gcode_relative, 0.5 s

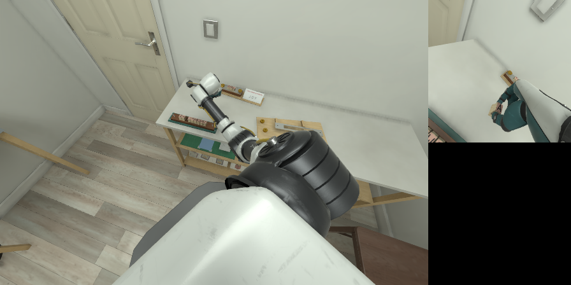R 528 -479 115, 0 0 -100, 62 -78 0, 7, tips 15 32 124, 15 64 125, 7 44 63, -10 42 56, -22 41 51. Base. Head -43 58. Camera 45 -52 708, 38 -35 -85, -68 -73 0

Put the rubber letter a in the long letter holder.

G91 G1 X45.4 Y111.3 Z-18.5 A0.5 B0.2 C-6.8 S0.0
